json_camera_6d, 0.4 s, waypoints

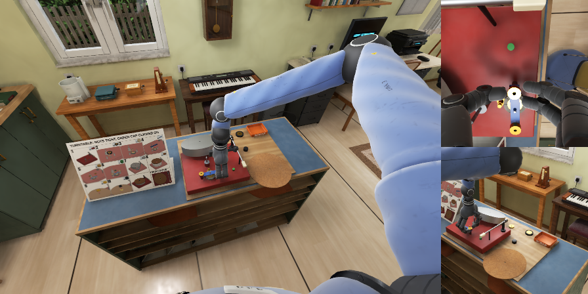R -7 117 897, -4 68 73, 19 72 -67, 27, tips 0 -26 158, 15 24 160, -15 24 160. Base. Head -7 46. Camera 1679, 0 -69 -72
{"arm": {"position": [-0.007, 0.117, 0.897], "rotation": [0.981, -0.116, 0.158, 0.192, 0.720, -0.667], "gripper": 0.027, "thumb": [0.000, -0.026, 0.158], "index": [0.015, 0.024, 0.160], "middle": [-0.015, 0.024, 0.160]}, "base": [0.000, 0.000, 0.000], "head": [-0.118, 0.799]}

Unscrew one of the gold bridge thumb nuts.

{"arm": {"position": [-0.008, 0.118, 0.897], "rotation": [0.826, 0.427, -0.369, -0.563, 0.586, -0.583], "gripper": 0.027, "thumb": [0.000, -0.026, 0.158], "index": [0.015, 0.024, 0.160], "middle": [-0.015, 0.024, 0.160]}, "base": [0.000, 0.000, 0.000], "head": [-0.118, 0.799]}
